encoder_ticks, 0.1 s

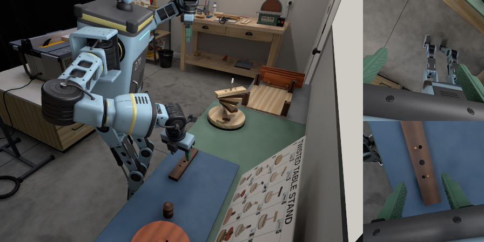R joints 100 89 -105 115 93 -62 -43, 354 -424 91, 10 25 -96, 92 -39 0, 57. L joints 121 57 -75 129 -63 106 -103, 305 237 351, 1 0 -100, 0 -100 0, 110. Torso joints 497. Base. Camera 422 -1058 687, -9 82 -57, 99 13 3
3187,3058,851,3359,3109,1338,1554,57,3425,2698,1191,3519,1334,3254,880,110,497,0,0,2048

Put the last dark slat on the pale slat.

3174,3077,851,3331,3123,1337,1481,57,3425,2699,1191,3519,1334,3255,880,110,497,0,0,2048
